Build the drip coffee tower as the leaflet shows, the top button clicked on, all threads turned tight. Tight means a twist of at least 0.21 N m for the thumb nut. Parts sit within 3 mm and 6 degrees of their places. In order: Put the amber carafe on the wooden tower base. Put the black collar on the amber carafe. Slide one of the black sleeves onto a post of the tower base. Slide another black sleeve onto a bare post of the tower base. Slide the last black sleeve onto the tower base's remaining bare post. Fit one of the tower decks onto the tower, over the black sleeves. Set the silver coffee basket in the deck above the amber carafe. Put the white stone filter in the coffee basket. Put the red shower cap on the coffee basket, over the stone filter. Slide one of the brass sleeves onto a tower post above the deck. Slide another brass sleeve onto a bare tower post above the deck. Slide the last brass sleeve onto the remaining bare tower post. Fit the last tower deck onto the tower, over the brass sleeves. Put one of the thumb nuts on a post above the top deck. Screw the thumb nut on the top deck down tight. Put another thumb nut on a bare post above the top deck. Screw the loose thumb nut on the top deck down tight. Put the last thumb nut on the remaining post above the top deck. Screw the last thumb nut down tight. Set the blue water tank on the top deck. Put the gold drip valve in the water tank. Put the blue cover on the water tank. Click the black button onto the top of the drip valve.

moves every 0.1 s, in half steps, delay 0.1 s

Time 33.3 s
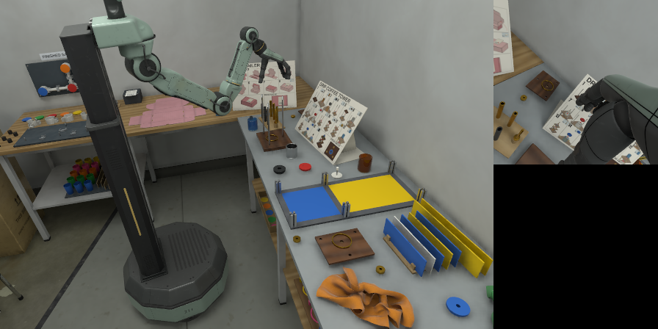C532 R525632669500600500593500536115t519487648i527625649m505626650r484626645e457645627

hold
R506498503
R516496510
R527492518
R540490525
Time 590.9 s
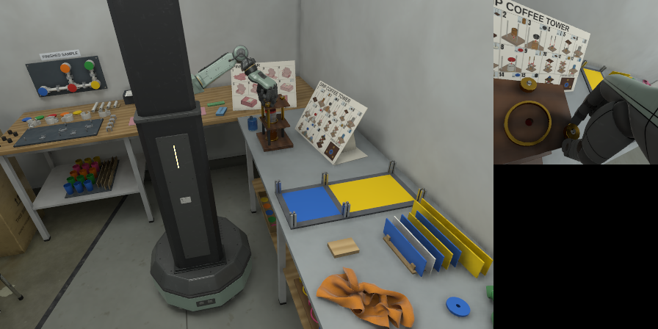C532 R515650631500600500587500451014t520533648i522578650m508554576r487551567e410618612

Rt500497500i498506499m500500507r500499506
Rm500500507r500499506
R500500500500494500500i499500500m500500503r500499507
R500500500500478500500m500500503r500499506
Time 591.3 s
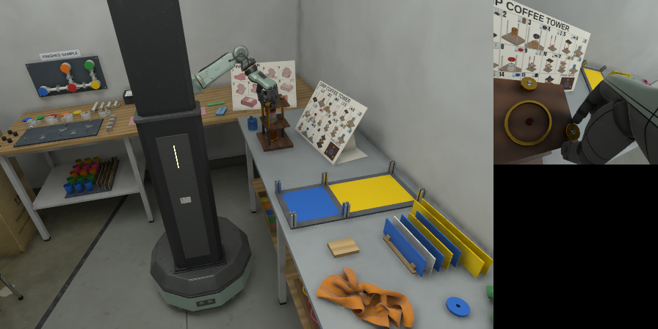C532 R515650631500600500588500453020t519530648i520584650m508553583r487549575e410618612

R500500500500462500500i500498500m500500503
R500500500500448500500i500498500r500500502
R500500500500440500500m500500503
R500500500501438499500m500500503r500500501
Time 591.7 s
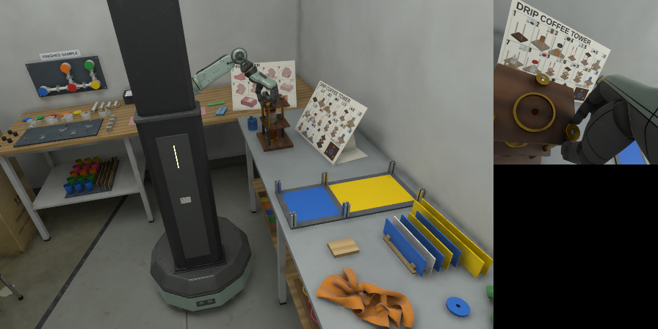C532 R515650631499600499599501488019t519530648i520583650m508553586r487548579e406619610

R500500500501440499500
R501500499500458500500m500500502
R501500499500482500500
hold
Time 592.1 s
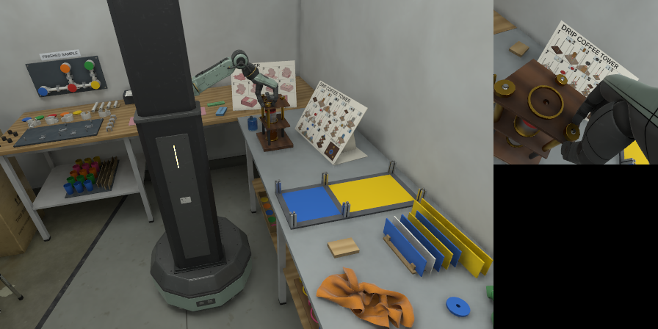C532 R516650631500600500598500519018t519530648i520583650m508553589r487548580e406619610

R499500501t500499500i500501500
Rt500503500i500497500
Rt500504500i500496500
hold
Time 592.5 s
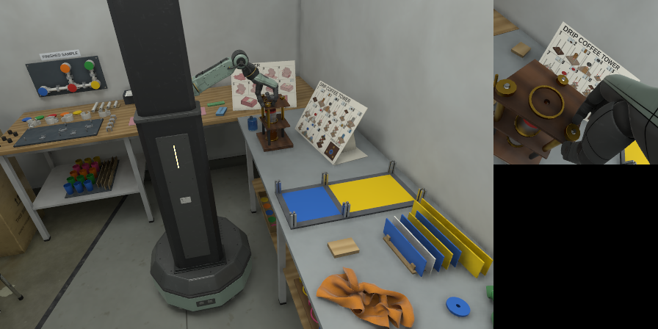C532 R515650631500600500598500519016t520532648i520581650m508553589r487548580e405619610

Rt500503500i501496500
Rt500503500i501496500
Rt500499500
Rt500504499i500495499r500500499
Rt501514496i501487496m500500497r500500497
Rt502519495i503481494m500500496r500500496
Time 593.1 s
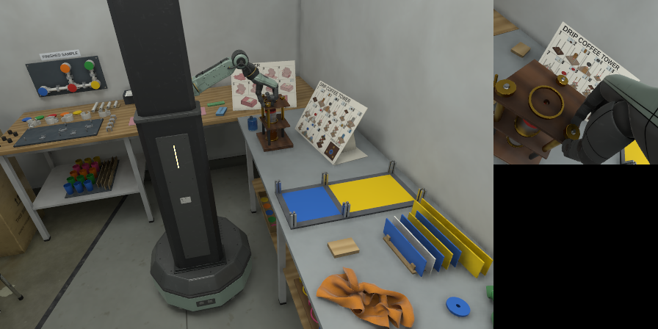C532 R516650631500600500598500519011t519535648i521577650m508553589r487548579e405619610

Rt502515496i503485495
R500498500500506500500t502516496i503484495m500500496r500500497
R500500500500516500500m500500496r500500497
R499500501500524500500t502517495i502484495m500500496r500500497
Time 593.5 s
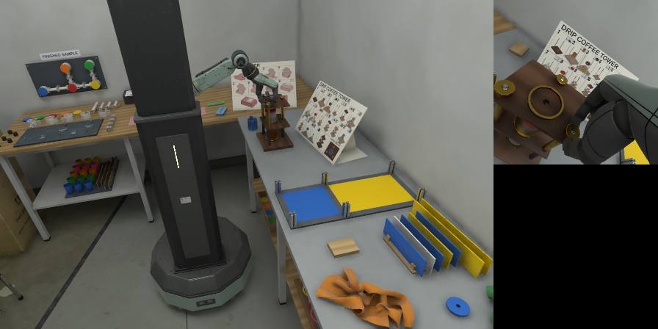C532 R516650631500600500599500513010t519536648i522576650m508553583r487548574e405619610

R499498501500530500500i502483495m500500496r500501497
R500500500500534500500t502518495m500500496r500501497
R500500500500534500500t503520494i503479493r500501497
R500500500499532499500t503521494m500500497r500501497
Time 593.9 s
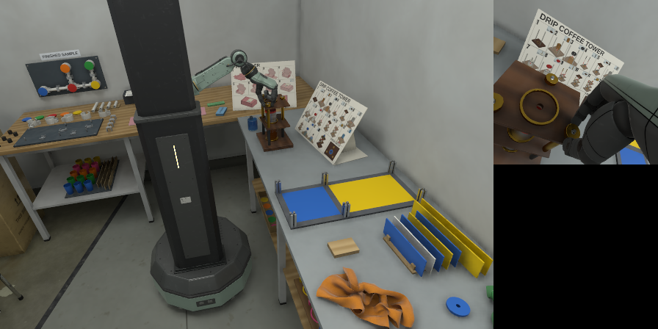C532 R515650631500600500599500489009t519536648i521576650m508553579r487549570e405619610

R500500500499530499500t503522493i503477492m500501497
R500500500500530500500r500501498
R500500500499528501500t503523493r500502499
R500500500499526501500
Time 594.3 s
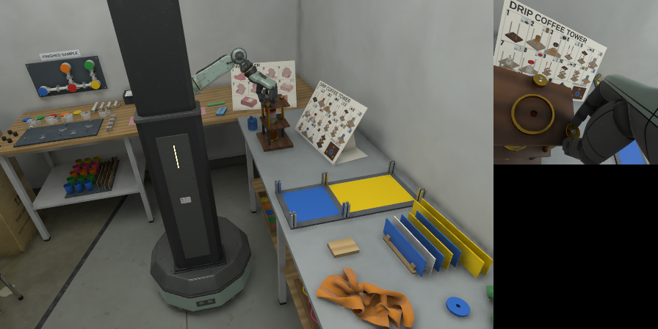C532 R515650631500600500594500467010t520536648i521576650m508554576r487551568e407618611

R500500500500524500500
R500500500500520500500
R500500500500516500500
R500498500500510500500
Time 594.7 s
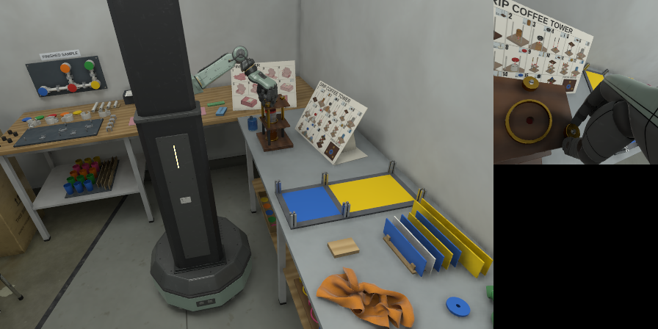C532 R515650631500600500588500452010t520536648i521576650m508554576r487552568e410618612

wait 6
Rt501515496i502485496
Rt500504499i500496499
Rt500499500i500501500
hold
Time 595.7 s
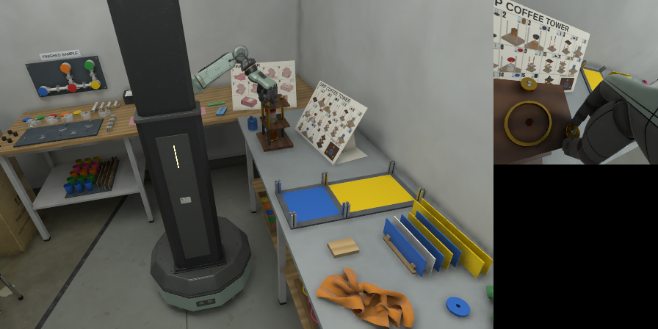C532 R515650631500600500587500451013t520534649i521578650m508554576r487552568e410618612

hold
Rt500499500i500501500
Rt500497500i499503500
hold
Ri500502500m500500501r500500501
Rt500499500m500499506r500498505
R500500500500496500500t500499500i500501500m500498509r500497508
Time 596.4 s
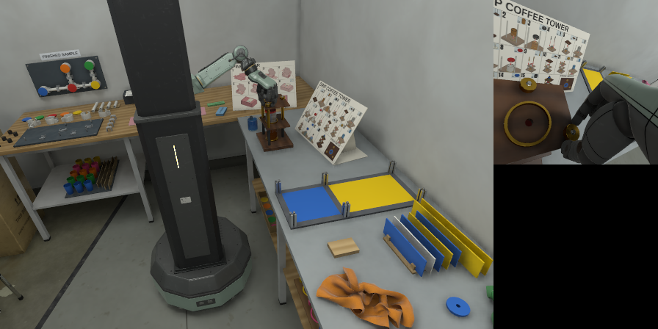C532 R515650631500600500587500451017t520531648i520581650m508554576r487552568e410618612

R500500500500482500500m500498509r500497508
R499500499500466500500m500501505r500499506
R499500499500450500500m500501504r500499504
R500500500500440500500m500500503
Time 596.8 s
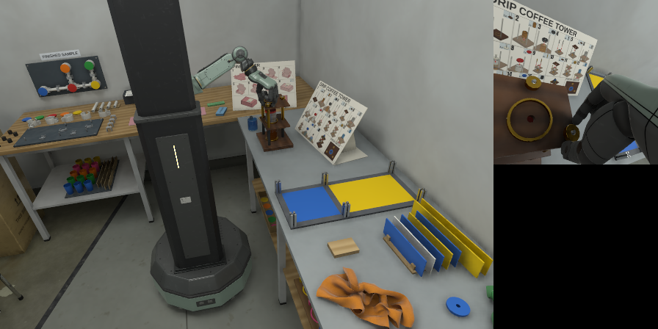C532 R515650631500600499595500468018t520531648i520582650m508552586r487549578e407618611

R500500500500438500500m499500503
R500500500500438500500
R500498500501452499500
Rm500500501
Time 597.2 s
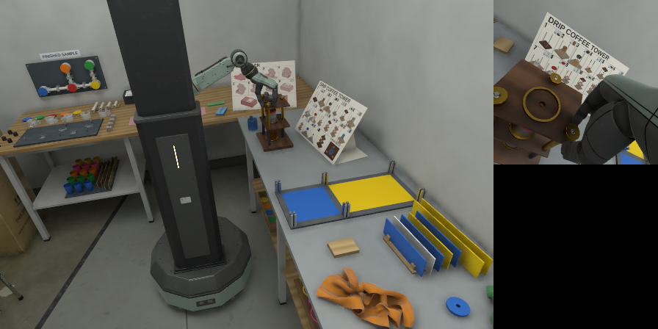C532 R515650631500600499599500513018t520530648i520582650m508552589r487548579e405619610

R500500500501496501500
hold
R500500500500500500500t500503500i500496500
Rt500504500i500495500
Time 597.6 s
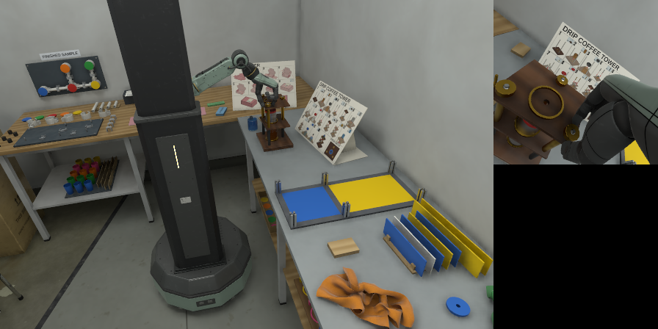C532 R515650631500600500598500519018t520531648i520582650m508552589r487548579e405619610

Rt500504500i500495500
Rt500504500i501495500
Rt499500500i500498500
Rt500508498i501490497m500500498r500501499
Rt502517495i503481494m500500496r500500497
